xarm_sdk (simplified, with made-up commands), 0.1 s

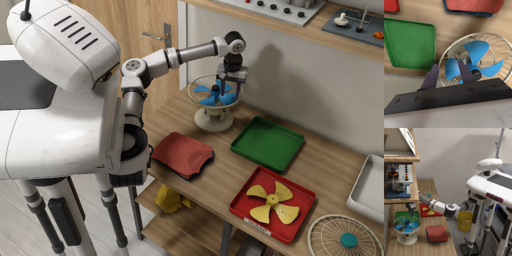R 603 438 215, 1 0 -100, -94 33 -1, 47. Base. Camera 375 -646 1059, 5 73 -69, 100 -7 0
arm.set_servo_cartesian([603.4, 438.3, 215.0, -179.5, 0.1, -109.1])
arm.set_gripper_position(362)
base.move(0.0, 0.0, 0.0)

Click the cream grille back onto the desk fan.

arm.set_servo_cartesian([630.4, 388.4, 215.5, -179.4, -0.1, -109.3])
